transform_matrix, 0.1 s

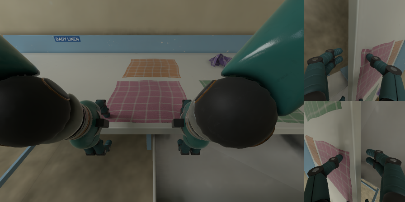R 461 -87 791, 65 -2 -76, -76 0 -65, 57, tips 0 -37 146, 12 37 147, -12 37 147. L 460 126 790, 64 0 -77, 77 0 64, 57, tips 0 38 145, 12 -37 147, -12 -37 147. Base. Head 0 34. Camera 197 0 1059, 83 0 -56, 0 -100 0
right matrix: -0.015 -0.760 0.650 0.461 -1.000 0.001 -0.022 -0.087 0.016 -0.650 -0.760 0.791; gripper: 0.057; thumb: 0.000 -0.037 0.146; index: 0.012 0.037 0.147; middle: -0.012 0.037 0.147
left matrix: 0.001 0.766 0.643 0.460 1.000 0.001 -0.003 0.126 -0.003 0.643 -0.766 0.790; gripper: 0.057; thumb: 0.000 0.038 0.145; index: 0.012 -0.037 0.147; middle: -0.012 -0.037 0.147
base: 0.000 0.000 0.000
head: 0.001 0.599

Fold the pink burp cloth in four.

right matrix: -0.015 -0.761 0.649 0.461 -1.000 0.001 -0.022 -0.087 0.016 -0.649 -0.760 0.789; gripper: 0.056; index: 0.012 0.036 0.147; middle: -0.012 0.036 0.147
left matrix: 0.001 0.767 0.642 0.460 1.000 0.001 -0.003 0.126 -0.003 0.642 -0.767 0.789; index: 0.012 -0.036 0.147; middle: -0.012 -0.036 0.147
head: 0.001 0.597
